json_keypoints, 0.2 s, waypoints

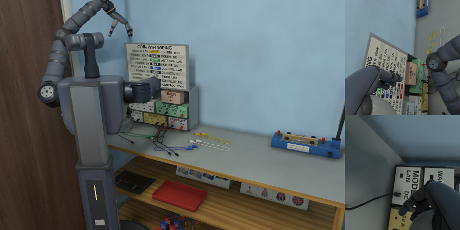R 606 -94 857, 23 -66 -71, 94 33 0, 12, tips 15 28 124, 15 66 125, 6 44 74, -10 40 66, -21 39 59. L 423 -93 1450, 15 16 -97, -13 98 15, 96, tips 15 12 123, 21 -106 124, 4 -106 125, -13 -107 122, -28 -104 102. Base. Camera -1350 -373 1599, 94 -1 -35, -2 -100 -3
{"right": {"points": [578.3, -14.9, 942.7, 590.6, -99.6, 857.1, 621.3, -88.9, 857.1], "thumb": [15.2, 27.6, 124.2], "index": [15.1, 66.4, 125.3], "middle": [6.3, 43.7, 74.4], "ring": [-9.9, 40.1, 65.9], "little": [-21.2, 38.6, 59.4]}, "left": {"points": [404.6, -112.4, 1567.0, 415.7, -35.8, 1458.5, 430.4, -149.6, 1441.6], "thumb": [15.1, 12.0, 123.1], "index": [21.1, -105.7, 124.2], "middle": [4.0, -106.2, 125.3], "ring": [-12.5, -106.9, 121.6], "little": [-28.1, -104.4, 102.2]}, "base": [0.0, 0.0, 0.000]}

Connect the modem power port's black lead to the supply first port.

{"right": {"points": [552.5, -10.6, 944.5, 537.4, -95.3, 859.4, 569.8, -94.9, 859.4], "thumb": [15.7, 27.3, 124.1], "index": [15.7, 65.8, 125.2], "middle": [6.3, 43.9, 74.6], "little": [-20.9, 38.6, 59.3]}, "left": {"points": [405.7, -113.1, 1566.7, 416.7, -36.6, 1458.2, 430.9, -150.5, 1441.3], "thumb": [15.0, 12.0, 123.1], "index": [21.1, -105.6, 124.2]}, "base": [0.2, 0.0, -0.001]}
